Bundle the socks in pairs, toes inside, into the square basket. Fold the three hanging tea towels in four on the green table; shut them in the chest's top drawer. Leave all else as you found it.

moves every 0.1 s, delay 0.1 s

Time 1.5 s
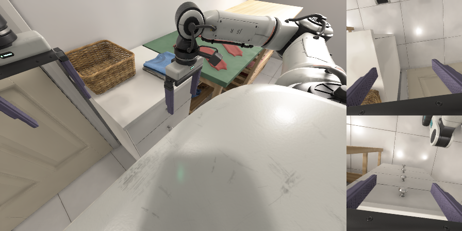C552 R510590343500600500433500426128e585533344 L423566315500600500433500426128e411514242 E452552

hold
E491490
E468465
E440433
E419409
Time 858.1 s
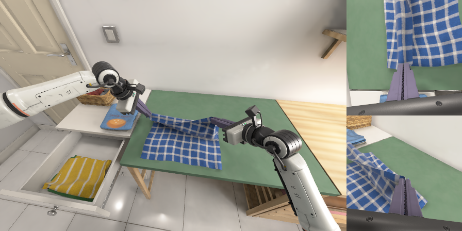C545 R546600354464551578590498543003e591605241 L473602365531590531487537408002e396545293 E500545

R503483525498500500500 L503484526506500499500
R504483529 L504484529505500499500
R505483533499500500500 L505483532505500499500
R505482535 L505483534505500499500
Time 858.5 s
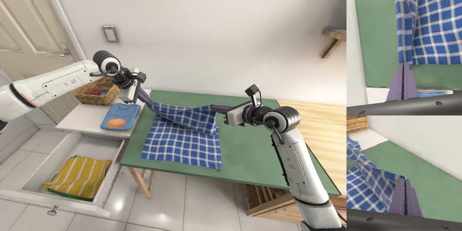C545 R548593367464553576590499543003e591600257 L474594378533586538487544411002e401543297 E500545

R506482536499500500500 L505483536506500500500
R506484535 L505484534506500500500
R505486532 L505486530506499500500
R504488526500500501500 L504489525506499499500
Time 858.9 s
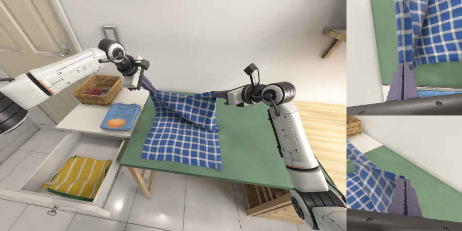C545 R551586383464554576590499544003e590592272 L477588392534583544487550415002e411540302 E500545

R503491520 L503492518505500499500
R502497510499501500500 L501499507502500500500
R500504499e496503499 L499506496499500500500
R498514487500500500500e498512486 L498517484496500500500
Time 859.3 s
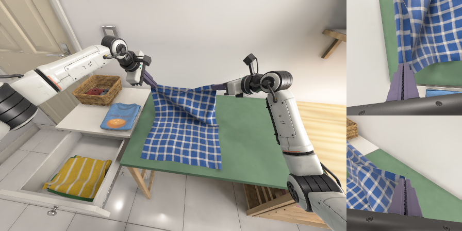C545 R551584388464555575590501543003e589589276 L478587396534582547487553416002e413540303 E500545

R497523478 L496524477494500501500
R497525474 L496525474494500501500
R497524473 L496523474494500501500
R497522474 L496520475494500502500
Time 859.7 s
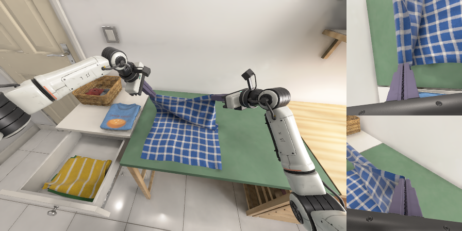C545 R550595377464555575590500543003e590597264 L476597385533586540487546412002e407544300 E500545

R496520476 L497518475494499502500
R496519476 L496517475495499502500
R496518475 L496517475495500502500
R497518475e499510472 L496517476494500501500
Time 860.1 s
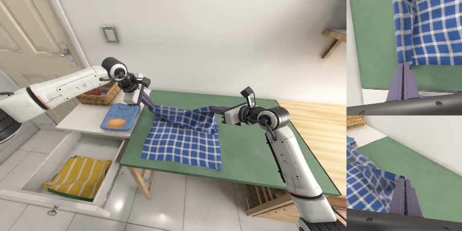C545 R548603366464555575590500543003e591602251 L474605374530589533487539409002e402547297 E500545

R497517476 L497516476494500501500
R496517476 L496516476495500502500
R496517477 L496516477495500502500
R497517477501500500500 L497516478495499502500e494501496
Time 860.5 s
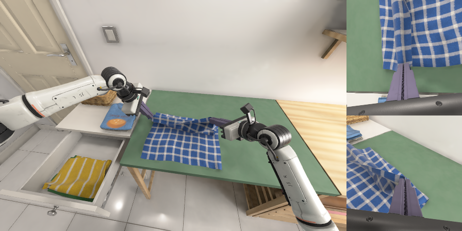C545 R547611355464555575590500543003e591605239 L472613364528592526486531406002e399549295 E500545

R497516478 L497516478495500502500
R497516479502500500500e491505469 L497515479494500502500
R497516479e489503469 L497516479494499502500
R497516479502500500500 L497516480495500502500
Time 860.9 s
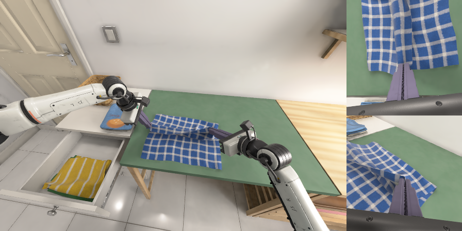C545 R545618345464553577590499543003e588607225 L471620354525595519486523404002e397550293 E500545

R498515481 L497516480495500502500
R497515481502500500500 L497515481495500502500
R497515481502500499500 L498514481495500501500
R498514482502500499500 L498514482495500501500
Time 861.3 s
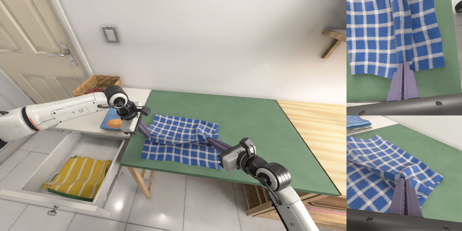C545 R544625337464551578590497543003e586606212 L470626345523597512486515402002e396552292 E500545

R498514484502500500500 L498515484495500501500
R498517488503500500500 L498516490495500501500
R499517493 L499516495
R500511498501500500500 L500510498498500500500
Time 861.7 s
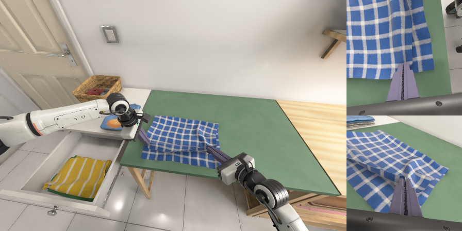C545 R543632331464548580590495543003e586604204 L469633341521598506486509401002e396555291 E500545

L500503500
hold
hold
R500499495 L500500499
R500498490 L499500498
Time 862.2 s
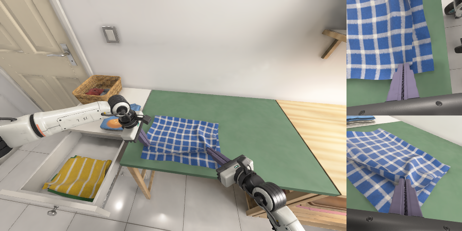C545 R543633331464548580590495543003e586603203 L469634341522598505486508401002e396555291 E500545

R500497488 L499500498
R501498489500500500510 L499500498500500500510
R502499493500500500507 L498500497500500500508
R503500495500500500515 L498501496500500500516
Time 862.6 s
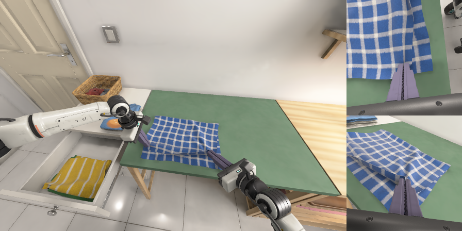C545 R543632326464548580590495543003e586601199 L469634340522597505486508401002e395555291 E500545

R503499496 L498501497
R502499497500500500519 L500500497500500500514
R503500497 L500500496
R504499495500500500511 L499499496500500500509
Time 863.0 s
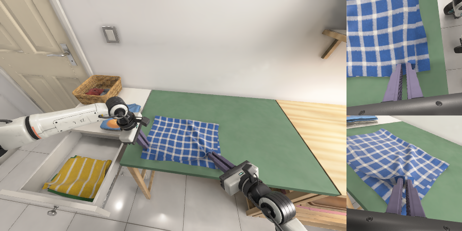C545 R544631325464547580590495543025e588600197 L468634338522597505486509401026e394555290 E500545

R506495489 L499492496
R509491483500500500506 L499485496500500500505
R508485484 L500480496
R505479489500500500505 L501476496500500500505
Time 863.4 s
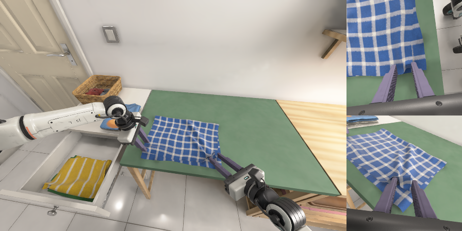C545 R548628319464548580590495543034e591595191 L468630336522597505486509401033e392553289 E500545

R505477492 L501475496
R504479492 L500477496
R502488495 L500486497
R501496499 L500496499
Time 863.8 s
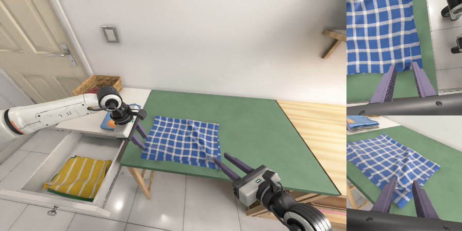C545 R549619315464548580590495543039e593592188 L468620334522597506486509401038e391549289 E500545

hold
hold
R498497511497502500500e495513516 L509498500499495501500
R496494523494504499500 L518496500499491501500
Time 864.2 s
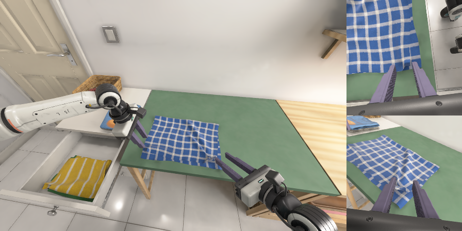C545 R550619316465548580590495543039e592595191 L469619334522597505487508401038e392549290 E500545

R496493528492505499500 L521496500499489501500
R496494528492505500500 L521496498499488500500
R496494528491505499500 L522496498499488500500
R495495529491505499500 L523496498498487500500
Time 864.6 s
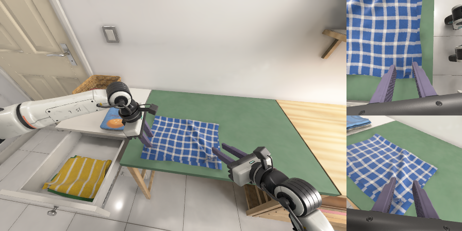C545 R548616328471557576593499536039e584607213 L478617334519598508504507400038e399549295 E500545

R494496529490505499500 L523497498498486500500
R494496527490506499503 L523497498499486501503
R493496525490506499500e489500555 L523498498499486501500e521497511
R493497522489506500500e501493553 L523499497499485500500
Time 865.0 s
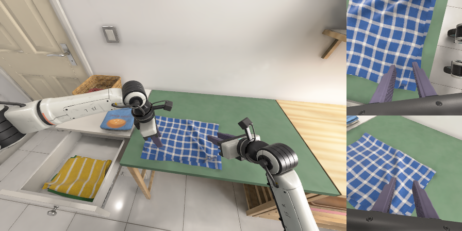C545 R545614340478569569596503528039e578609238 L488616333517598509525504403038e408549300 E500545

R493497518489507499500e505489549 L522499497499485500500
R493498514490506499500e500488544 L520499497498485501500
R492499510490506499500e496488537 L519500497498485501500
R491500507489506499500e493488533 L518500496499484500500
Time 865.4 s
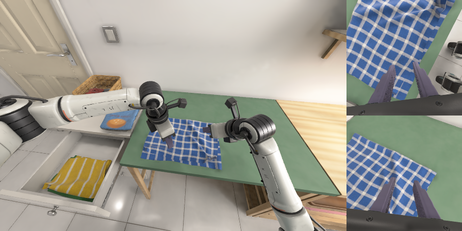C545 R542613348486580559598505517042e579604258 L498615331513599510547503412041e418549303 E500545

R491501505489507500500e493487531 L516502492499484500500
R491503503489507500500e495486528 L515503489499485500500
R491505503489506499500e496485526 L515504485498485500500
R491506503489506499500e496484524 L514505482498485501500
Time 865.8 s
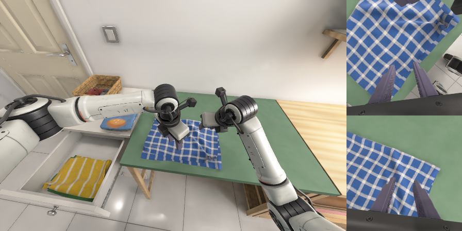C545 R538614350492589546600506506042e576598271 L505616328510599511567501426041e425551305 E500545

R491507502490506499500e496485522 L512506479499485501500
R492507502490506500500e496486520 L511506477499485500500
R492509502490506500500e496486519 L510507475498485500500
R492510503490506499500e495485517 L509508474498486501500
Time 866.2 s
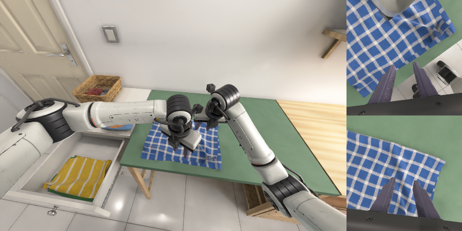C545 R534617351497595531600505495042e574591280 L510619318507599511583500444041e431554305 E500545

R493510502490506499500e495485516 L508509474499486501500
R494510501491505500500e496486514 L507509473499487500500
R494511501492505500500e497487512 L505509473498488500500
R494511501492505500500e496487512 L504508474498488501500
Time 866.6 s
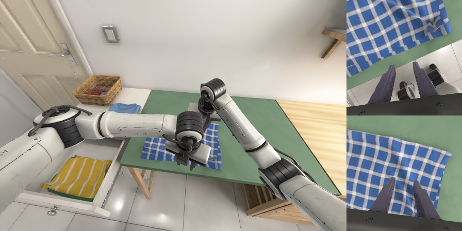C545 R531622352500599516599502486042e572585287 L513623306504599510593500462041e436559304 E500545

R494511501492505500500e494489511 L503509474498489501500
R495510501494504500500e493491509 L502508477499490500500
R497506501497502500500 L501505487500494500500
L501501496
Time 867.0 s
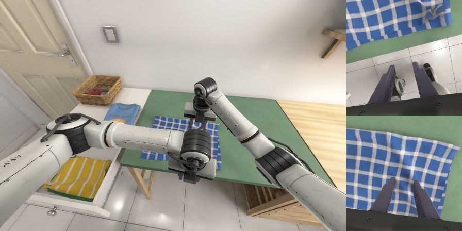C545 R529627353501600506598500479042e570581290 L515626295502600509597500477041e439563302 E500545

R500500500500500500500
L500500500499500500500
hold
hold
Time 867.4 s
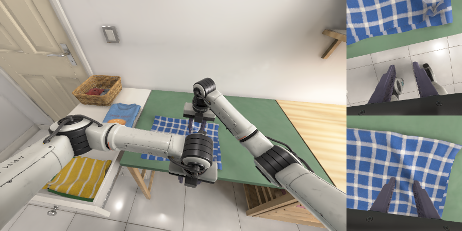C545 R529627353501600505598500478042e570581290 L515627295502600508598500478041e440563302 E500545

B509500500
B525500500
B539500500
B546500500
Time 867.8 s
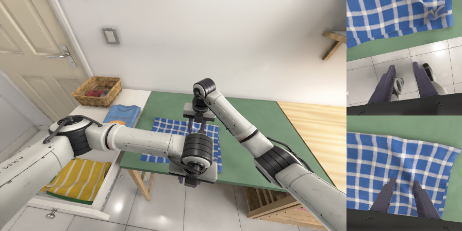C545 R529626353501600506598500479042e570581293 L515627295502600508598500478041e440563306 E500545

B544500501
B534500501
B518500500
B504500505
